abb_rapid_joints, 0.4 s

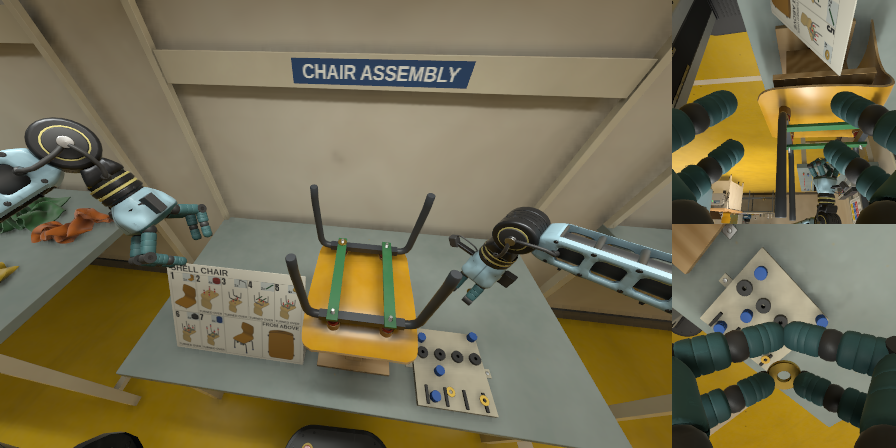R joints 89 68 -101 110 -95 75 -91, 450 -285 1001, 5 4 -100, 70 -72 0, 0, tips 19 -6 108, 19 7 109, -19 14 109, -19 -14 109. L joints 82 85 -68 110 -60 94 21, 386 306 1167, -7 -45 -89, 99 -16 0, 54, tips 19 35 117, 19 -35 118, -19 -35 118, -19 35 118. Torso joints 800. Base. Camera 135 7 1504, 72 6 -70, 8 -100 0
T_ROB_R: MoveAbsJ [89.4,67.6,-101.3,110.4,-94.6,75.2,-90.9], vmax, fine, tool0;
T_ROB_R: g_MoveTo 0.0;
T_ROB_R: Set_thumb [18.6,-6.3,108.3];
T_ROB_R: Set_index [18.6,6.6,108.8];
T_ROB_R: Set_middle [-18.6,13.6,109.2];
T_ROB_R: Set_ring [-18.6,-13.9,109.3];
T_ROB_L: MoveAbsJ [81.7,85.2,-67.8,110.5,-59.7,94.4,20.6], vmax, fine, tool0;
T_ROB_L: g_MoveTo 53.6;
T_ROB_L: Set_thumb [18.6,34.8,117.5];
T_ROB_L: Set_index [18.6,-35.0,117.6];
T_ROB_L: Set_middle [-18.6,-34.9,117.5];
T_ROB_L: Set_ring [-18.6,35.2,117.9];
Set_torso [800.0];
Set_base [0.0,0.0,0.0];

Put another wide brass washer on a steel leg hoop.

T_ROB_R: MoveAbsJ [96.5,65.3,-99.5,113.9,-89.0,82.4,-86.5], vmax, fine, tool0;
T_ROB_R: Set_thumb [18.6,-5.3,107.9];
T_ROB_R: Set_index [18.6,5.4,107.6];
T_ROB_R: Set_middle [-18.6,9.6,107.9];
T_ROB_R: Set_ring [-18.6,-10.4,107.8];
T_ROB_L: MoveAbsJ [81.8,85.2,-67.7,110.4,-59.7,94.5,20.6], vmax, fine, tool0;
T_ROB_L: Set_thumb [18.6,34.3,116.8];
T_ROB_L: Set_index [18.6,-35.4,117.7];
T_ROB_L: Set_middle [-18.6,-35.3,117.6];
T_ROB_L: Set_ring [-18.6,35.7,117.4];
Set_base [0.1,-0.1,0.0];
